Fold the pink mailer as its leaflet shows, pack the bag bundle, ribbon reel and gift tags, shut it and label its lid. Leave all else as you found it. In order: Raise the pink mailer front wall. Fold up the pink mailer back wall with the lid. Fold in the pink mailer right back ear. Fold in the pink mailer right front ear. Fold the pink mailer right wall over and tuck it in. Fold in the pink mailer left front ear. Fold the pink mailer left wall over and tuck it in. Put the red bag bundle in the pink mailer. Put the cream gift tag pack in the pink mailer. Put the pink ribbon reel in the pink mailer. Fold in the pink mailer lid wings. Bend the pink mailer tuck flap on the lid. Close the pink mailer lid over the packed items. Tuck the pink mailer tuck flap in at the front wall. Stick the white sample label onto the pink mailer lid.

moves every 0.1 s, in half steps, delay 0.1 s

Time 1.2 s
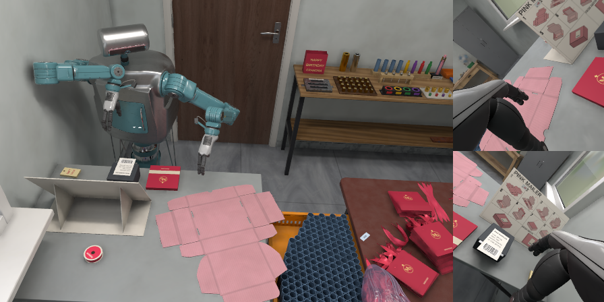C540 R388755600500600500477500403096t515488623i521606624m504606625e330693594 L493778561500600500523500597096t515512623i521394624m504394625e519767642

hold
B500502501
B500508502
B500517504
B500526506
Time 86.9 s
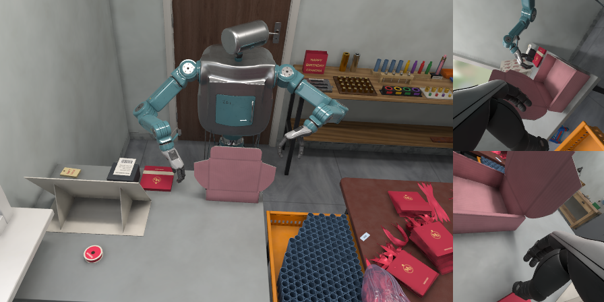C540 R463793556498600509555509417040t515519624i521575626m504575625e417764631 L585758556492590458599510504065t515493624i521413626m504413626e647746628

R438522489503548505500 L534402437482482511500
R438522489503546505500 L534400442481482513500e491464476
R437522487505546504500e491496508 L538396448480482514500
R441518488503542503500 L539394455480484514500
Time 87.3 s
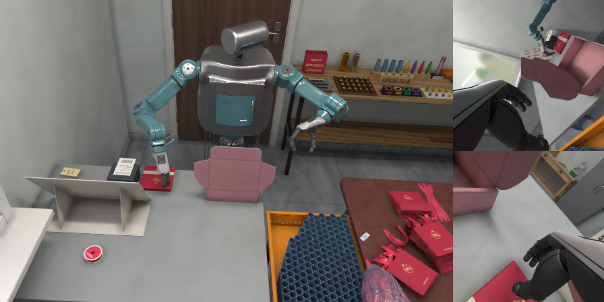C540 R448798553500599513519513403040t515519624i521575626m504575625e415764634 L593734540491582444596522516065t515493624i521413626m504413626e645740622

R451516489502534504500 L538392459483484514500
R466512494502524504500 L540392466483484514500
R484506497 L541390472483486517500
L543388479481486518500
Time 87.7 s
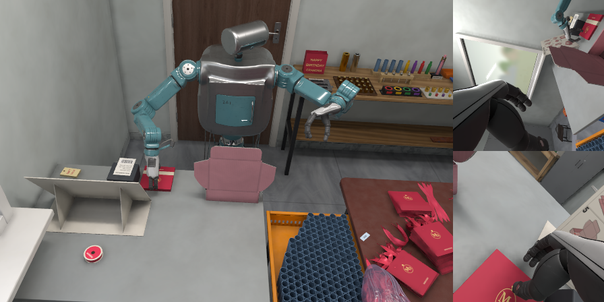C540 R440801551501599515497515401040t515519624i521575626m504575625e414763635 L601713533490575434592533523065t515493624i521413626m504413626e642732617

R500500500500500500500 L543388484481486518500
L543386490481486518500
L544386496481488518500
L541396499483488517500
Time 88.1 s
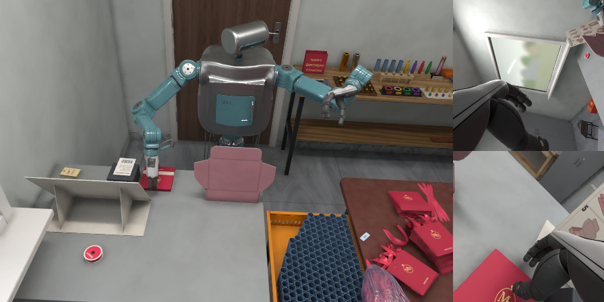C540 R439801551501599515496515401040t515519624i521575626m504575625e414763635 L611686529487562423583550526065t515493624i521413626m504413626e640722614

L535412499485490514500
L523440498489494509500
L508474499
L503494500
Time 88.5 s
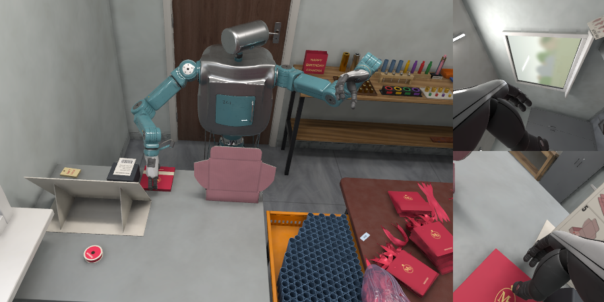C540 R439801551501599515496515401040t515519624i521575626m504575625e414763635 L617669528486554417576559525065t515493624i521413626m504413626e637713613

hold
hold
Re508510499
R501498498e525532498
Re542548497 Le506498505
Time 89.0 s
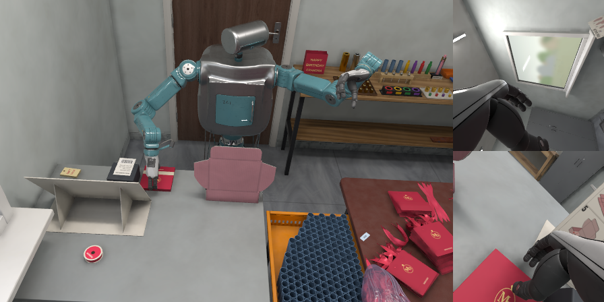C540 R439801551501599515496515401040t515519624i521575626m504575625e415764635 L617669528486554417577559525065t515493624i521413626m504413626e637713613

Re551552497
Re555548495 L500500500
Re560546492
Re563540489
